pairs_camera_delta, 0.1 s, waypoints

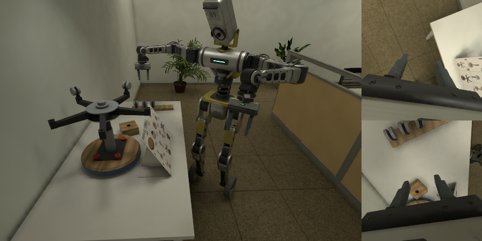R -291 -330 1539, -1 88 47, 100 2 -2, 56. L 227 37 784, -18 96 22, -85 -26 45, 62. Base. Camera 839, 1 -86 -51

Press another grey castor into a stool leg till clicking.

R: position x=+4 y=-4 z=+19 rotation rx=+0.1 ry=-0.8 rz=-0.4 | L: position x=-1 y=+1 z=+0
